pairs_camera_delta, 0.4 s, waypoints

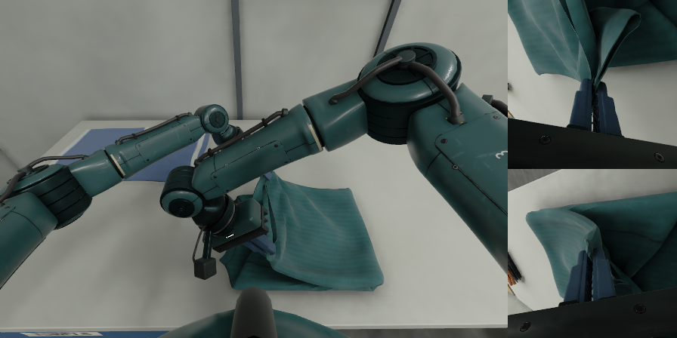R 26 157 438, 62 59 52, -79 46 41, 4. L 32 17 592, 60 59 54, -67 1 74, 4. Base. Head 0 42. Camera 1334, 0 -74 -67

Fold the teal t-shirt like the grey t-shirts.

R: position x=-4 y=+2 z=+4 rotation rx=+0.1 ry=-0.1 rz=+0.0 grip=-3 | L: position x=-3 y=+1 z=+4 rotation rx=+2.1 ry=+2.0 rz=+1.8 grip=-2 | base forward=+0 left=+0 turn_left=+0.0 | head pan=+0.0 tilt=-0.1
